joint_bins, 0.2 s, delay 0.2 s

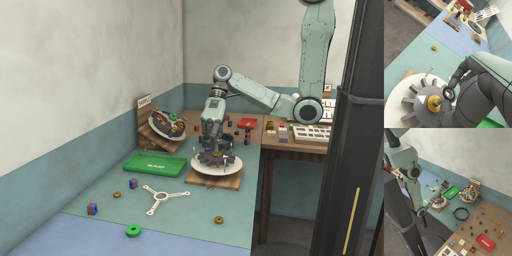R joints 5 -9 124 40 -109 -74, 370 99 140, 0 0 -100, 11 99 0, 16, tips 22 32 129, 24 79 130, 8 54 76, -13 51 67. Torso joints 754. Base. Camera 204 1029 512, 26 -91 -32, -96 -27 0

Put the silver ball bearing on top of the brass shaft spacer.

129 128 128 129 129 127 1 128 128 128 128 128 128 128 128 128 128 128 128 128 128 128 128
